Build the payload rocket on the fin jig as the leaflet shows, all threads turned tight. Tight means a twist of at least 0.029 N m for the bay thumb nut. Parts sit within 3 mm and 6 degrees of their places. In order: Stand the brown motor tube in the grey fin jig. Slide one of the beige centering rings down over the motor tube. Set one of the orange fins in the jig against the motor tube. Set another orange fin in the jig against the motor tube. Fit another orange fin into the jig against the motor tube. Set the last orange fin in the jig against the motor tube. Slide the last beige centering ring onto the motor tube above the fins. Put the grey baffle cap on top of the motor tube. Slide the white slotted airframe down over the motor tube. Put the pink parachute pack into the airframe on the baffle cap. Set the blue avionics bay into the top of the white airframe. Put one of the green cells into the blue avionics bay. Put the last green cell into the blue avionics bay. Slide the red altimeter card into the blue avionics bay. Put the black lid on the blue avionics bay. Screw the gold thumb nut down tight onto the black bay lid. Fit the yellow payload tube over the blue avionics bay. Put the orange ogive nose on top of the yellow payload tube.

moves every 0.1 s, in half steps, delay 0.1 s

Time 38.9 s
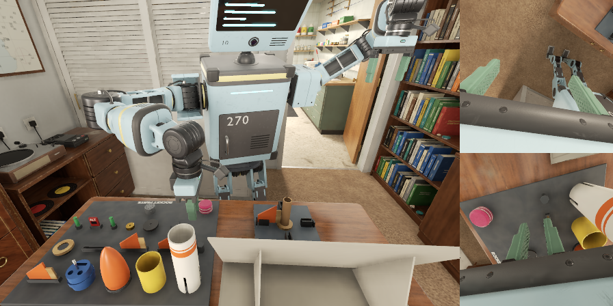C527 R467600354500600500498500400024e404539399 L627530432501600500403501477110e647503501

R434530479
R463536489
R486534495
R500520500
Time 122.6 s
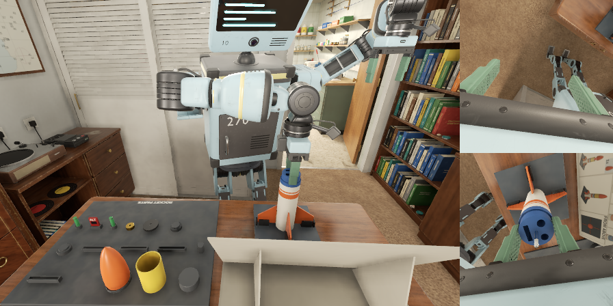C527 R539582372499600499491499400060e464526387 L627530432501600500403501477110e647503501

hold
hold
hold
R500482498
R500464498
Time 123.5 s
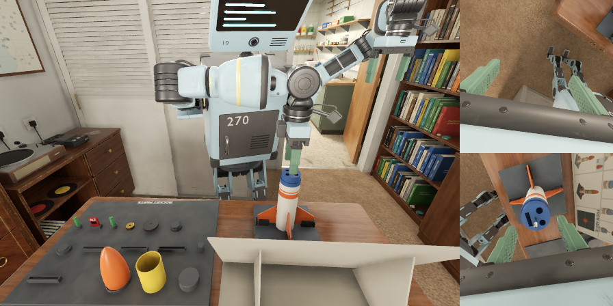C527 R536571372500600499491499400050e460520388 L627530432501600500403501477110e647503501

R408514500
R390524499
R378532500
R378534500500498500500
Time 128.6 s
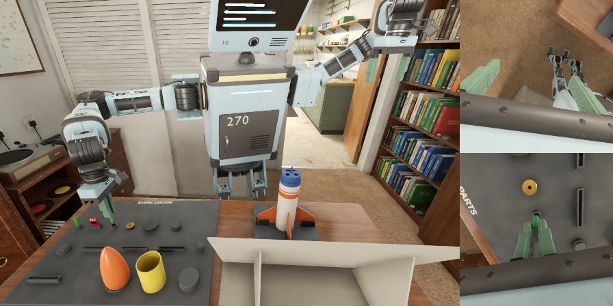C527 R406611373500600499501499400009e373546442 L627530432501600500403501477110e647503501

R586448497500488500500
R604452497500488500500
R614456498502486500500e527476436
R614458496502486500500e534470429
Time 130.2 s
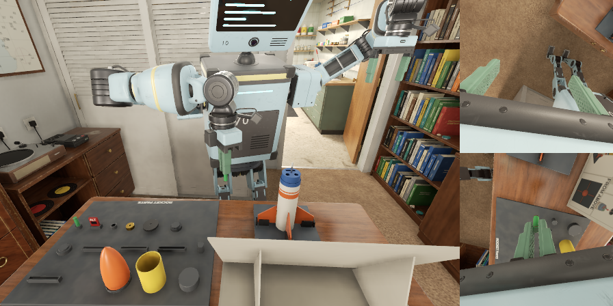C527 R500573371500600500545500411009e426522391 L627530432501600501403501477110e647503501

R612458499500484500500
R612460499500486498500
R606462497498488498500
R596466498498490500500
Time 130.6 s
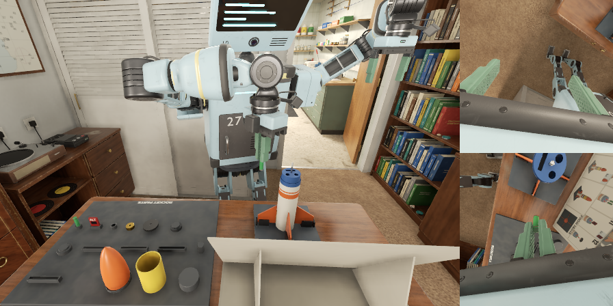C527 R524564370500600500555500416009e449518388 L627530432501600501403501477110e647503501

R574488498500492500500
R554508499500492498500
R528524498500494498500
R510526499
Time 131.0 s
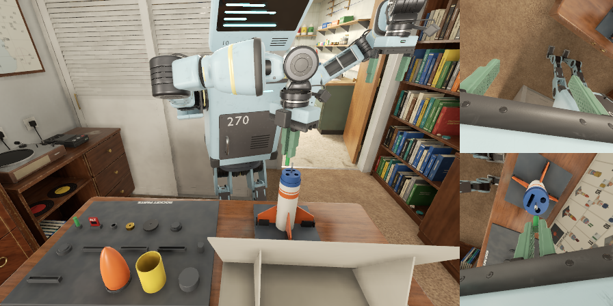C527 R536564370500600500559500420009e462518389 L627530432501600501403501477110e647503501

R502518500
R500506500
Re500492502
hold
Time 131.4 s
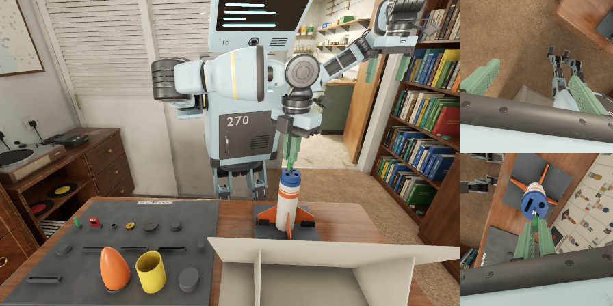C527 R537567370500600500559500420009e462519388 L627530432501600500403501477110e647503501

hold
R500506500498500502500
R498512500
R500514500498500502500
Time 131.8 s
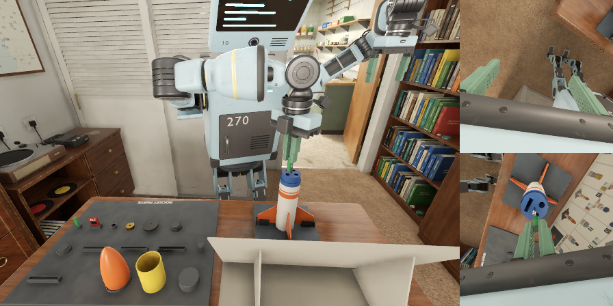C527 R536568370499600500560500420009e462519388 L627530432501600500403501477110e647503501

R500512498
R500512500
R500512500
hold
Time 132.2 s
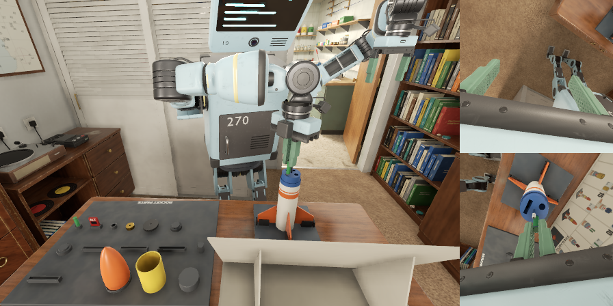C527 R536571370499600499559500420009e462520388 L627530432501600500403501477110e647503501

hold
hold
R500508500
R500518500
R498528500
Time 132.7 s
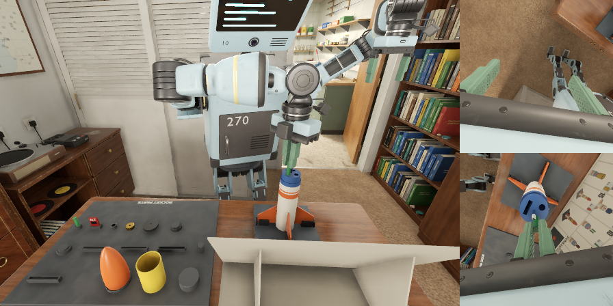C527 R537572370499600499559500420009e462521388 L627530432501600500403501477110e647503501

R500528500
R500522500
R500514500
R500506500
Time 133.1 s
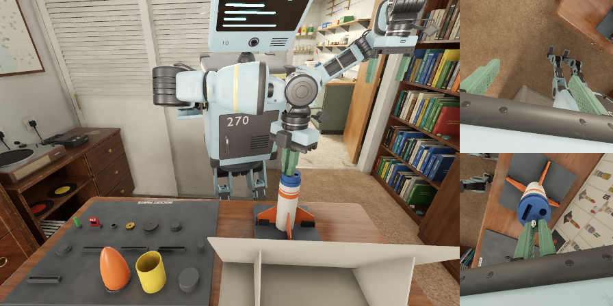C527 R536577370499600499559500420009e462523387 L627530432501600501403501477110e647503501

hold
hold
R500500500500500500510
R500500500500500500509
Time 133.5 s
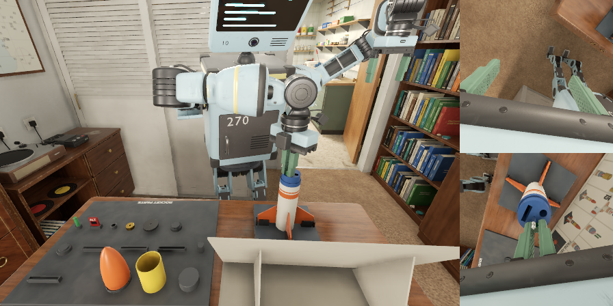C527 R536578370499600499559500420013e462523387 L627530432501600500403501477110e647503501

hold
hold
hold
hold
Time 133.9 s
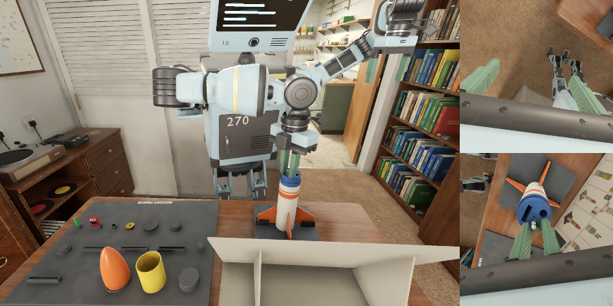C527 R536578370499600499559500420018e462523387 L627530432501600500403501477110e647503501

hold
hold
hold
hold
R500486500
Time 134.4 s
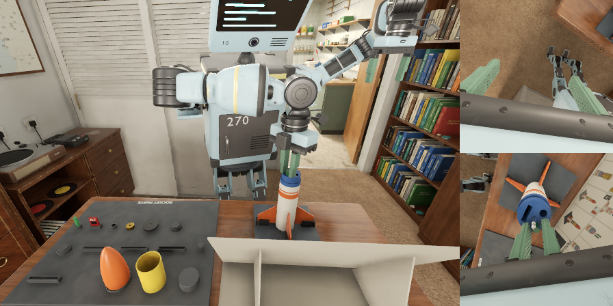C527 R536578370499600499559500420018e462523387 L627530432501600500403501477110e647503501

R496470500500502500510
R482458500500506500500
R462460501500512500500
R434480502500514500500
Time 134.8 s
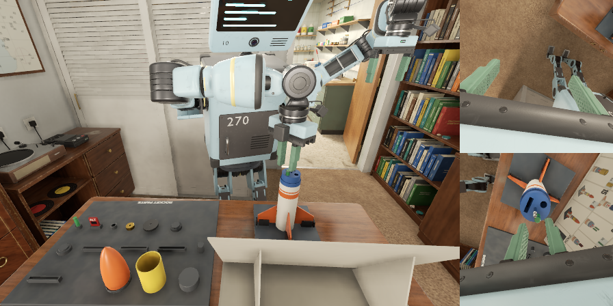C527 R533570370499600499556500417028e458520388 L627530432501600500403501477110e647503501

R408500502500516500500
R390518501500518500500e394504507
R382526502500520500500e387508514
R382528504502522500500e387514522
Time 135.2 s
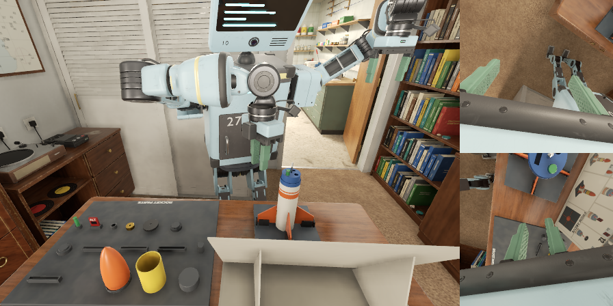C527 R510572370499600498544499410028e436520389 L627529432501600500403501477110e647503501

R382530504502524502500e392522527
R384526502500524500500e395520537
R382532502502526500500e397526543
R384530502502526500500e404526548
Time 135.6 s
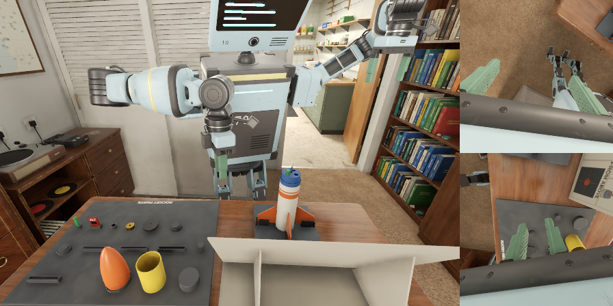C527 R485579371500600500527500404028e412525397 L627530432500600500403501477110e647502501

R384528502500526502500
R382528504500526502500
R382526504500526500500
R382530504500526500500
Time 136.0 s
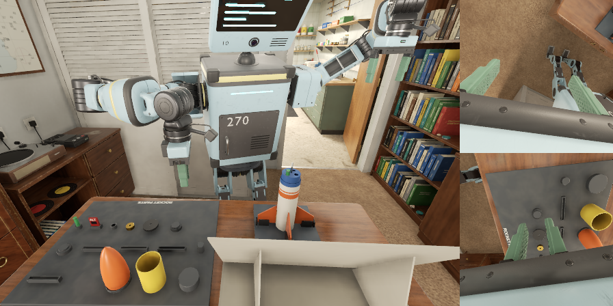C527 R459585372500600500507500400028e393532410 L627530432501600500403501477110e647503501

R382530502500526502500
R382530502500526502500
R382528502500526500500
R382528502500526500500
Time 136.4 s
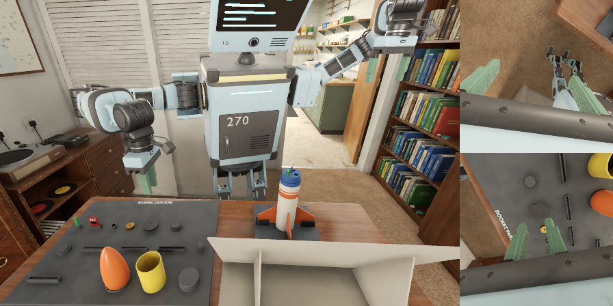C527 R434592372500600500488500401028e379540427 L627530432501600500403501477110e647503501

R382528502500526502500
R382530502500524502500
R382528502500524500500
R382528502500524500500
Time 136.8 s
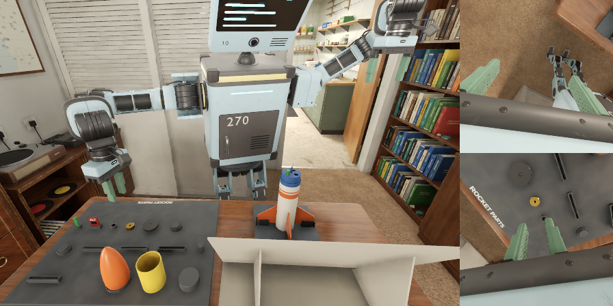C527 R408598373500600500470500405028e373545441 L627530432501600500403501477110e647503501

R382528502500522500500
R384530502500520502500
R388532501498518502500e494514527 Le500500502
R408542502498516502500
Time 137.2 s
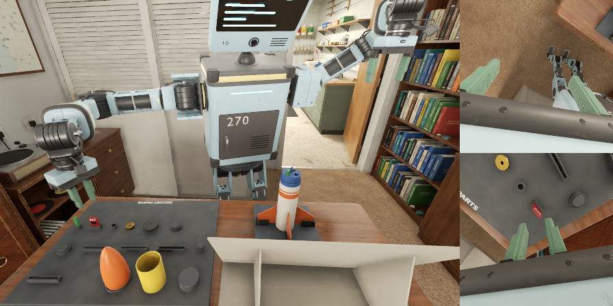C527 R386604373500600501457501410028e371547448 L627530432501600500403501477110e647503501

R436548501500512500500
R464546501500508500500
R490534499
R500520500500502502500
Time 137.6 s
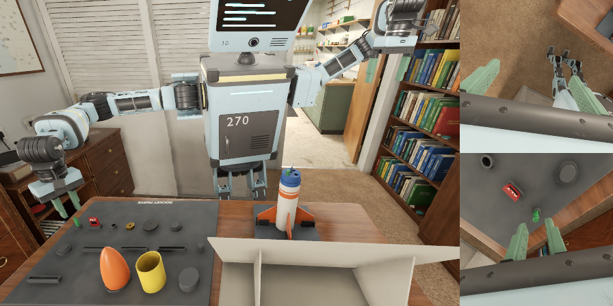C527 R374614373500600500449500414028e371548450 L627530432501600500403501477110e647503501

hold
hold
hold
R500512500498500500500
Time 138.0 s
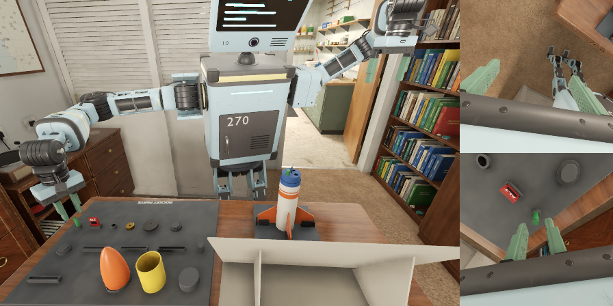C527 R374615373500600500449500414028e371548449 L627530432501600500403501477110e647503501

R502524500
R502526502498500500500
R502520500
R500512500
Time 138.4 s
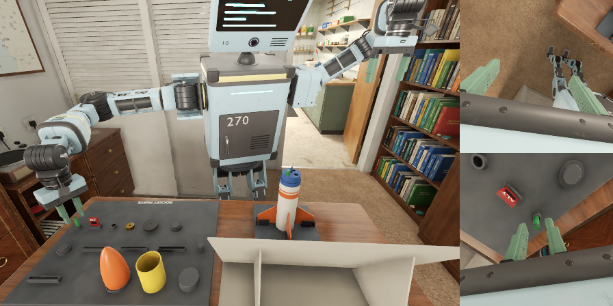C527 R374619373499600499449499414028e371548449 L627530432501600500403501477110e647503501

hold
hold
R500500500500500500472
hold
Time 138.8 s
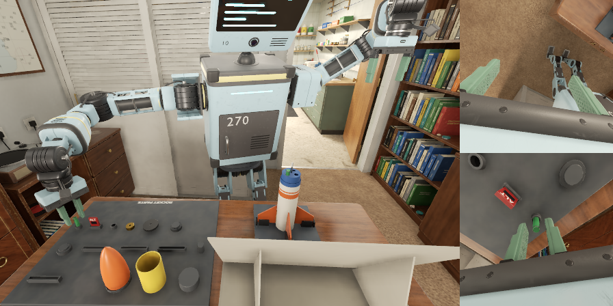C527 R374620373499600499449499414026e371548449 L627530432501600500403501477110e647503501

hold
hold
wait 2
R500494500
R500490500
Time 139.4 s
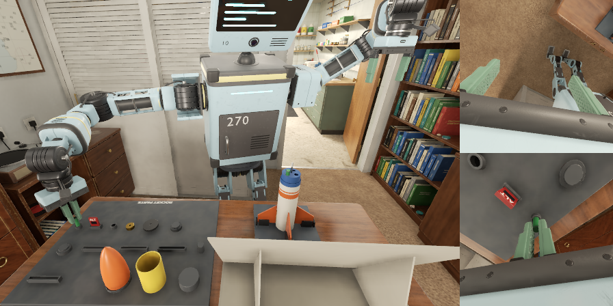C527 R374620373499600499449499414009e371548449 L627530432501600500403501477110e647503501

R500486500
R500482500
R502474500
R506464499
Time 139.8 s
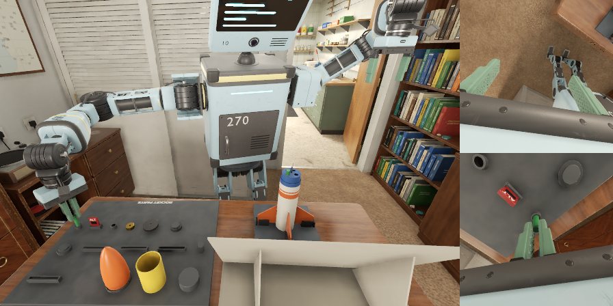C527 R374616373499600499449499414009e371548450 L627530432501600500403501477110e647503501

R524446500500502500500
R546432498
R572432498
R596440496502502498500
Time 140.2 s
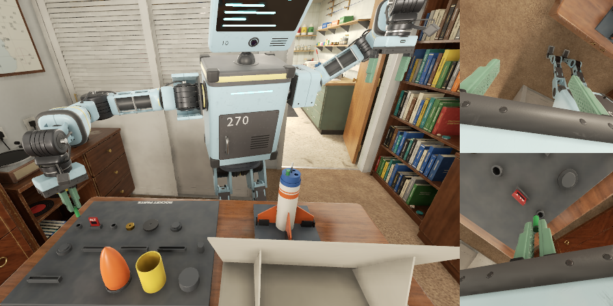C527 R381604373499600498448498415009e371548450 L627530432501600500403501477110e647503501

R612450497
R618460496500502500500
R620466496500502500500
R618468498502502498500
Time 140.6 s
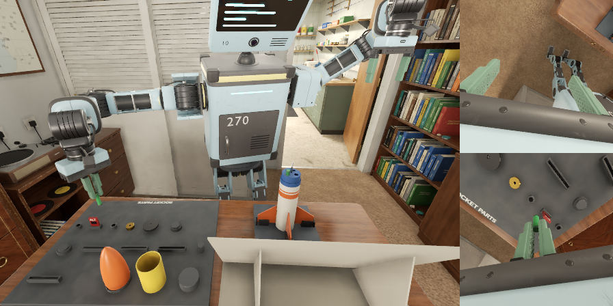C527 R405594372499600499447498415009e373545441 L627530432501600501403501477110e647503501

R618466498502504498500e523472436
R618466498e532464431
R618464496500502500500
R618468498500502500500
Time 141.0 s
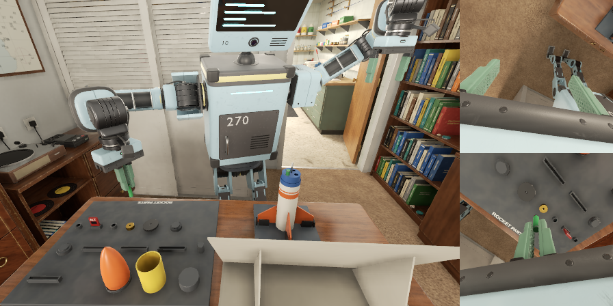C527 R431586372499600499445499416009e380538426 L627530432501600500403501477110e647502501

R618466496500504498500
R618466496
R618466498502502500500e570456428
R618466498500502500500e580454431
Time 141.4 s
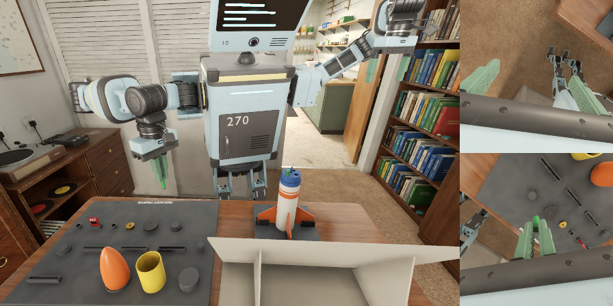C527 R456579371500600500443499418009e393530410 L627530432501600501403501477110e647503501

R620466496500504500500e585458437
R618466496e588462444
R618468498500502498500e596462450
R618464498500502498500
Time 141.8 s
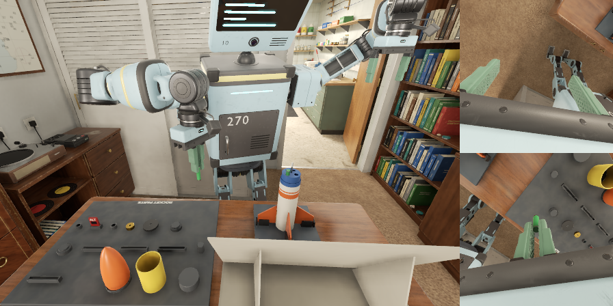C527 R482572371499600500442500419009e413521398 L627530432501600501403501477110e647502501

R618464496
R618466496500504500500
R618468498
R618466498
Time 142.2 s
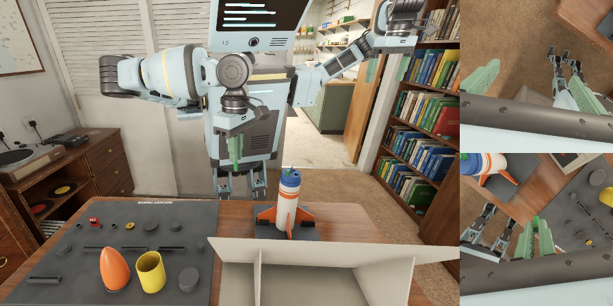C527 R507564370499600500440500420009e437515391 L627530432501600501403501477110e647502501

R618466496500502498500
R612468497
R598482498e601486510
R580496497498502500500
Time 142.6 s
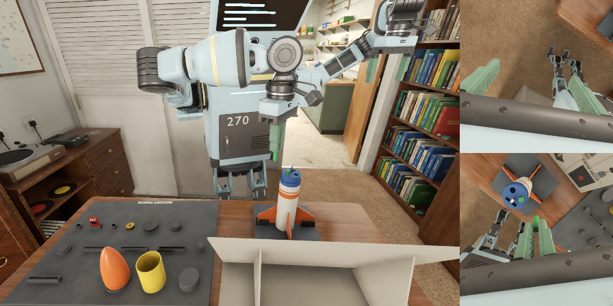C527 R532557370500600501439500421009e461512391 L627530432501600501403501477110e647503501

R552522498
R526544500
R508548499
R500536500
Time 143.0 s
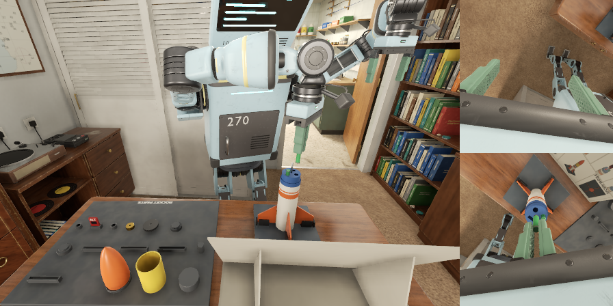C527 R542563370499600500438500422009e469515391 L627530432501600500403501477110e647503501

R500518500
R500506500
hold
hold
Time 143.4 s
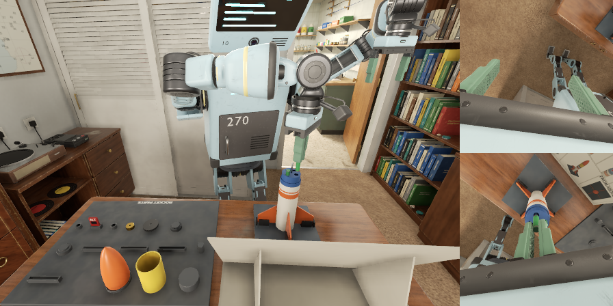C527 R542567370500600500438500422009e468516390 L627530432501600500403501477110e647503501

R498506500502500502500
R498510500
R500512502
R500510500
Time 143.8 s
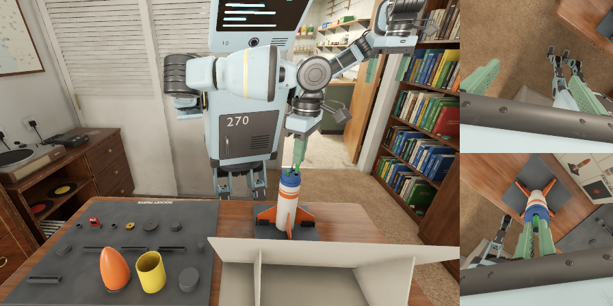C527 R542568370499600501438500421009e469517390 L627530432501600500403501477110e647503501

R500512500
R500512500
hold
hold
